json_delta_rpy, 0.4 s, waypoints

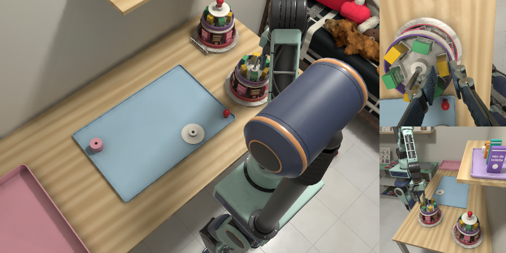R 352 -376 186, 0 -1 -100, -98 -17 0, 27. Base. Camera -136 499 1374, 36 -34 -87, -66 -75 2

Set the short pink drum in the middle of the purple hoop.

{"arm": {"position": {"x": -1.1, "y": 49.6, "z": 37.2}, "rotation": {"roll": -0.1, "pitch": -0.2, "yaw": 1.4}}}
